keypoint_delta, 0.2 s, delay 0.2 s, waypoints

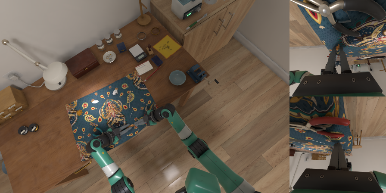R -139 925 132, -75 64 -16, 21 0 -98, 0. L -189 931 114, 55 70 45, -64 0 77, 11. Base. Camera 1697, -9 95 31, 100 10 0

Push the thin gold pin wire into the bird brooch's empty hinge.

R497500500500501503502501494 L500501501504500493497500501 B500500500
